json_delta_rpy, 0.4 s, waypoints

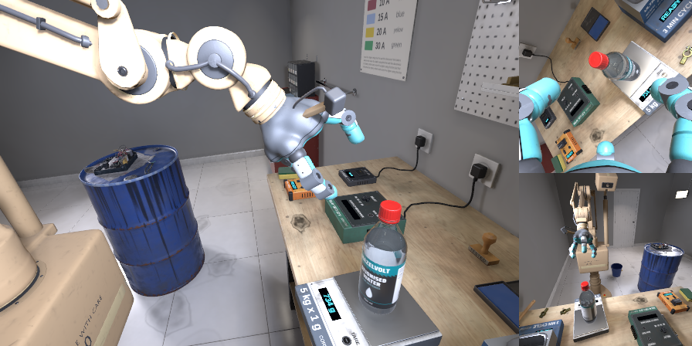R 685 -47 391, 64 -4 -76, -76 -14 -63, 98, tips 0 -59 120, 51 30 120, -51 30 120. Camera 562 -408 571, 4 89 -45, 99 -10 -10

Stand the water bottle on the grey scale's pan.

{"done": true}
